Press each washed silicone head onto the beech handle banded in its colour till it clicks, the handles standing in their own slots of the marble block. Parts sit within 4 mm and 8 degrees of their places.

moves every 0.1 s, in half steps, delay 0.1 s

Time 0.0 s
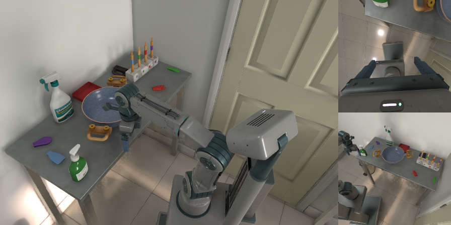C545 R470713415501600500515500599110e542661365

hold
B500500498
B500500493
B500500486
B500500477
B500500470
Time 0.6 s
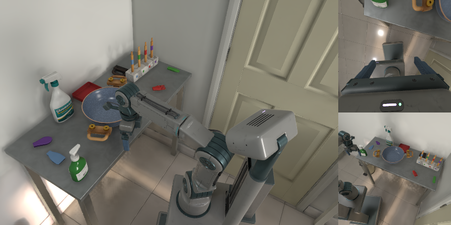C545 R471713417501600500518500598110e541661366

R501500502 B500500463
B500500458
B500500451
B500500445
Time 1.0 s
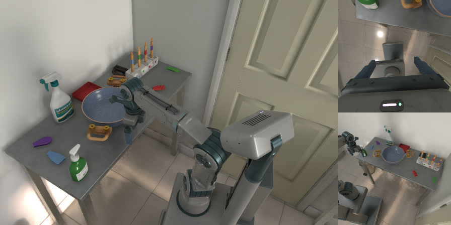C545 R475713427501600500528500596110e539661368

B500500439
B500500435
B500500430
B500500425
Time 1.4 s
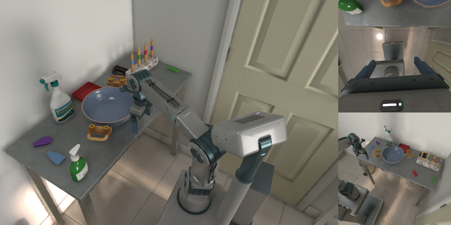C545 R483713441501600500545500590110e535661372

R501500502 B500500421
B500500418
B500500415
B500500412
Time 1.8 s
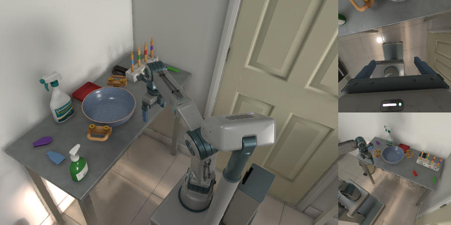C545 R497713456501600500564500577110e532661377

B500500410
B500500410
B500500410
B500500410
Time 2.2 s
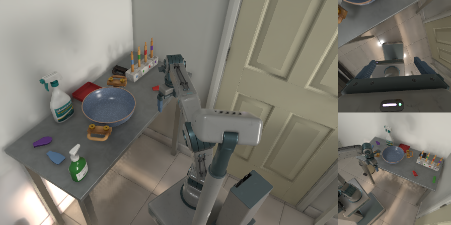C545 R516713470501600500581500559110e530661384

B500500410
B500500411
B500500413
B500500416
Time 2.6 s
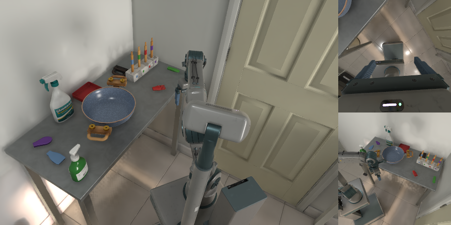C545 R538713478501600499593500536110e530661392

B500500420
B500500424
B500500428
B500500433
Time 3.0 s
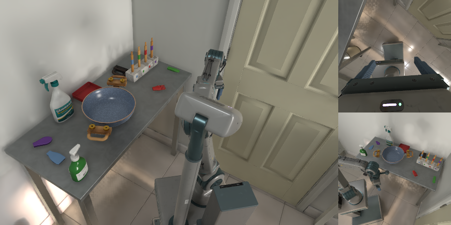C545 R558713480500600499599500515110e532661398

B500500438
B500500444
B500500449
R498500501 B500500456
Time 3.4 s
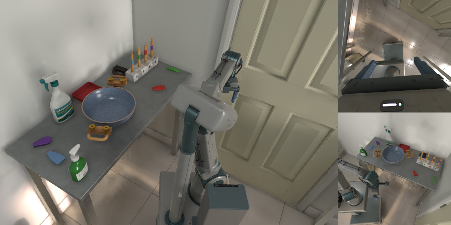C545 R574713479500600499600500497110e534661402

B500500463
B500500470
B500500476
B500500483
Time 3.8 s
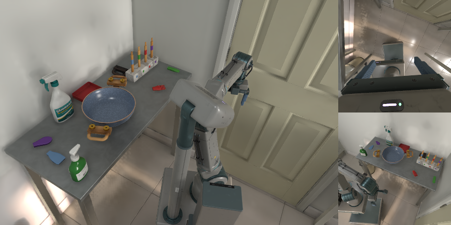C545 R583713477500600499599500487110e535661404

B500500491
B501500499
B503500507
B507500517
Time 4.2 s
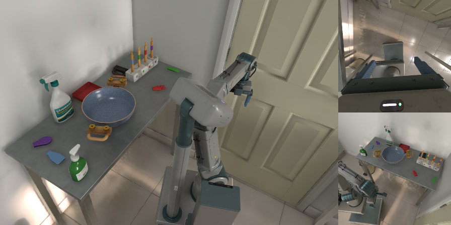C545 R586713476500600499599500485110e535661405

B512500528
R498500501 B517501537
B520501545
R498500501 B524501552
